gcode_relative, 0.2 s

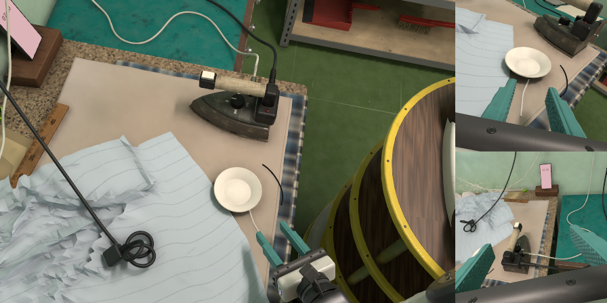R 432 -302 422, 79 29 -54, 34 -94 -2, 110. L 500 189 71, 51 -73 -46, -82 -57 1, 44. Camera 626 524 1052, 0 -46 -89, -98 -17 9

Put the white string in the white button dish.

T2 G91 G1 X0.9 Y-1.4 Z-4.9 A0.2 B-0.4 C-0.2 S44.3
